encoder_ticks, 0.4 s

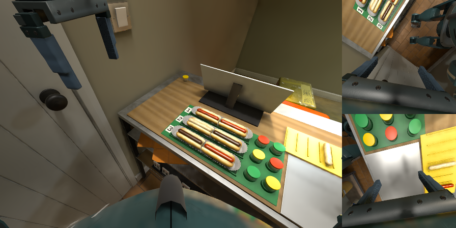R joints 113 113 -101 127 -90 102 -38, 244 -460 137, 1 3 -100, 80 -60 -1, 101. L joints 129 39 -88 104 -52 106 -31, 350 139 374, 0 -1 -100, -98 22 0, 110. Torso joints 407. Base. Head 0 44. Camera 111 0 478, 72 0 -70, 0 -100 0
3329,3339,895,3497,1028,3207,1613,101,3521,2487,1045,3233,1453,3253,1698,110,407,0,0,2048,2048,2549

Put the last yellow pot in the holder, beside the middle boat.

3281,3373,935,3486,1012,3205,1561,110,3519,2488,1044,3237,1452,3251,1700,110,409,0,0,2048,2047,2549
